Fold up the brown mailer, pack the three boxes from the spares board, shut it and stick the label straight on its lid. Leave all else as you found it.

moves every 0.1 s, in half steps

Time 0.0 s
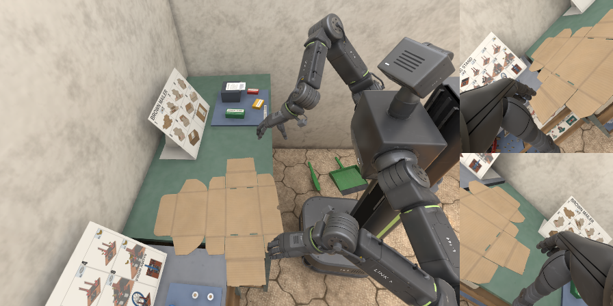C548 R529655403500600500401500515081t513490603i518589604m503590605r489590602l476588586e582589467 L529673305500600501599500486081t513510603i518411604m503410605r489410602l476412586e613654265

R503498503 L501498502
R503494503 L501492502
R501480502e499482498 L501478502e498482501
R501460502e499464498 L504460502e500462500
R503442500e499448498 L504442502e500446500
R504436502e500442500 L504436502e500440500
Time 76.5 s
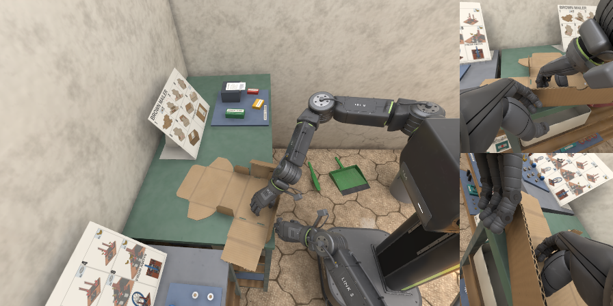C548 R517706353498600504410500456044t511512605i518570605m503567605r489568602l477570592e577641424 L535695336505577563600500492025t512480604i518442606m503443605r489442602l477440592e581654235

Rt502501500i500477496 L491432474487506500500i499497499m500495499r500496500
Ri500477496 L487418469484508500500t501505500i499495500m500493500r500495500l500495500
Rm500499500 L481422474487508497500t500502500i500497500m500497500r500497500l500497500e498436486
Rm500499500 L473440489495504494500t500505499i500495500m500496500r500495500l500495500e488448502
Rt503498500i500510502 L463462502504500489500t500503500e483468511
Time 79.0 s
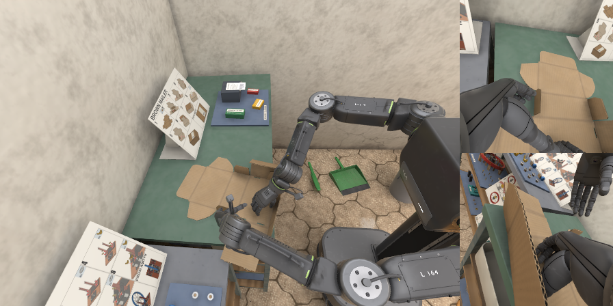C548 R518706354498600504410500456045t512511604i518573605m503565605r489568602l477570592e577641424 L487678342539558571586450493081t512510603i518411604m503411605r489410602l476412586e560643276

Ri501499501m500504500 L492502499
Ri501498501
Ri501497501
Ri501496500
R501510502t501497500i501498500m500503500r500503500l500503500
R497490503503498495500
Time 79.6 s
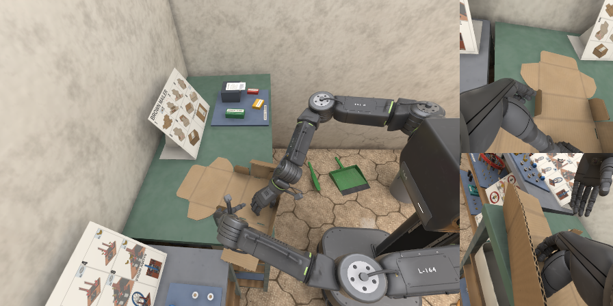C548 R518706354498600504410500456047t512511604i518572605m503567605r489568602l477570592e577641424 L487678342540558571586450493081t512510603i518411604m503411605r489410602l476413586e559643279

R494476508503494497500t501493500i501501501m500507500r500505500l501503500 L509498489501506507500t500497501i500502501m500501500r500501500
R490472513502490499500t500496500l500502500e501476507 L531492472501516517500t500489503i500506502m500503501e513504429
R491472518500484500500t500495500i500504500m500505500r500505500l500503499 L554486452503526529500t500499500i500501500m500501500r500503500l500502501
R492480522500480500500i499503499l500504499 L572482440504534536500t500486503i500508502m500506500
R492490525500478500500t500495500i499505499m500504500r500505500l500505498 L577484433505538537500t500502500i500499500m500501500r500503500l500501500
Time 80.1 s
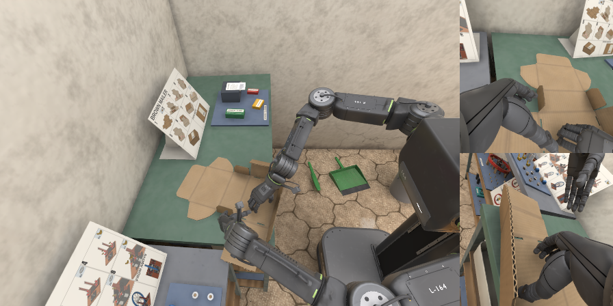C548 R516702357499600505414501449059t513504604i518575605m503575605r489575602l477575592e578638426 L493677335540563567591462482072t512502606i518419607m503415605r489413602l476414587e562644265

R490496529500476500500i499503500 L575484434504540539500t500494501i500501500l500501501
R490498529500476500500t500495500i500504500m500505500r500505500l500505498 L577486436504540539500t501485501i500504501m500503501r500503500l500502501
R489498530500476500500i500503500l499505498 L582488436504540539500t500502499i500499499m500503500l500501501
R490498529500476503500t500496500i500504500m500505500r500505500l499505498 L599492438502536537500t500504498i500497498r500505500e567512400
R490498529500476503500t500496500i500504500m500504500r500504500l499504498 L619500442501530536500t500509497i500495498m500503499l500501500
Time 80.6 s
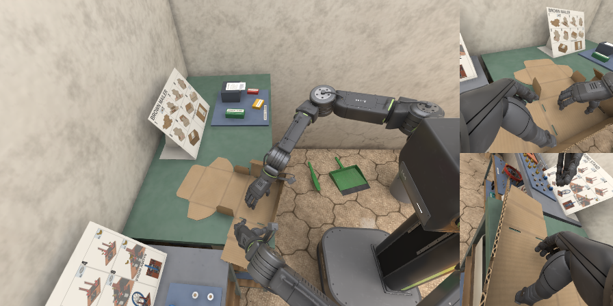C548 R513702362498600505423501436072t513497604i518582605m503581605r489582603l476582589e580637429 L508675323538572559590486459068t512500605i518421607m503418606r489418602l476415588e572647245

R492502528498476501500t500496500i500504500m500505500r500505500l500504498 L632516452501524533500t500502498i500501498m500503499r500505500l500503501
R492508528500478500500t500496500i500503500 L632534465501518526500t500498499m500504499
R492520522500482500500t500498500i500502500 L614556478500512518500t500497500i500503498m500501500l500503502
R494536515e498520494 L589578491501508510500t500484500i500500501m500505500r500503500l500505502
R498540507498494501500 L559592502t500498501i500501500m500503501e531526482
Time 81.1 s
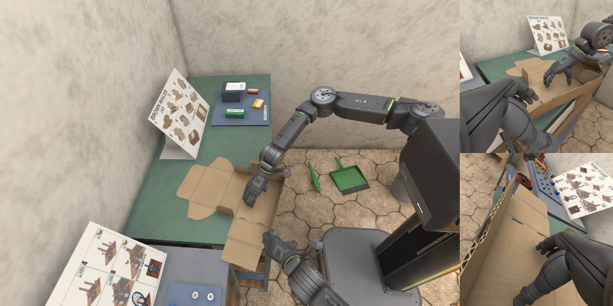C548 R512705366497600504432501427080t513493604i518586605m503585605r489586603l477585587e581640431 L529684317531577556587500451058t513493604i517422606m503423605r489423602l476421590e588649228

R501532504 L530598508t500489500i500506500m500503500
L507582512t500506500i500502499l501502501
L489556515i500499499
L476530515
Rm500501501 L470514514l500499500
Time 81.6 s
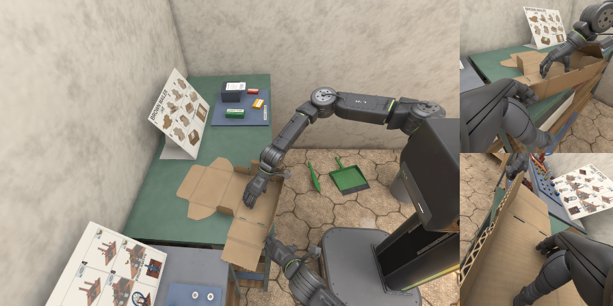C548 R511706366495600503432499426080t513493604i518586605m503585604r489586603l477585587e581641431 L530696319532577556586500450059t513496605i517425605m503425605r489424602l477424591e588655229

L468506514
L468502514
Rm500501502 L468502514m501499500
L468500514
L473500512
